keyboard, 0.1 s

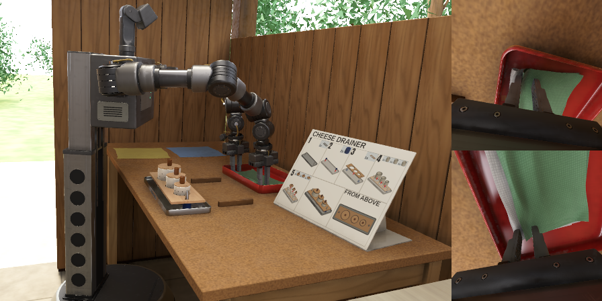R 175 429 1576, 8 100 4, 87 -9 48, 20. L 71 429 1767, 8 100 4, 87 -9 48, 20. Base. Camera 458, 1 19 98, 100 -6 0

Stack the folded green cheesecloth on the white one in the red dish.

R> a2 r1 s1 z2 L> a1 r1 s1
